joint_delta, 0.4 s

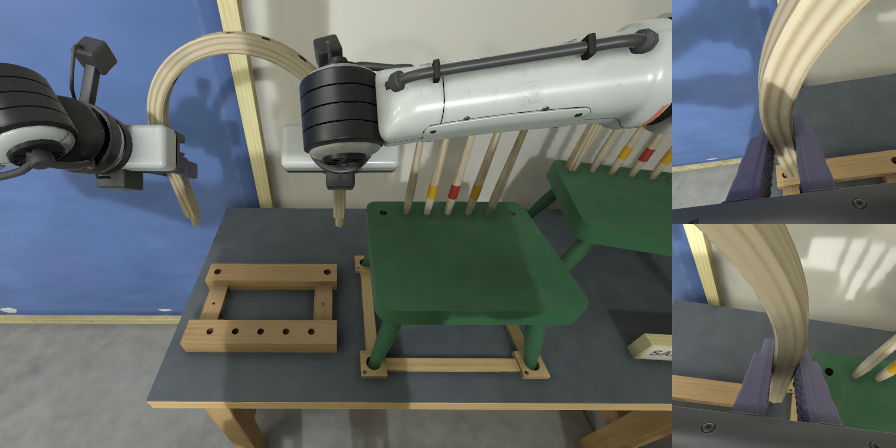R joints 110 14 -102 102 58 -79 -86, 584 -6 335, 76 -1 -65, -1 -100 0, 20. L joints 82 58 -70 119 -129 78 60, 585 250 332, 75 0 -66, -1 -100 0, 20. Torso joints 326. Base. Head 0 42. Camera 154 0 602, 74 0 -67, 0 -100 0

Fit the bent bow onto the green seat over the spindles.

R505643483597478533463480 L517367471485450580586480 T502 B500500500 E499500
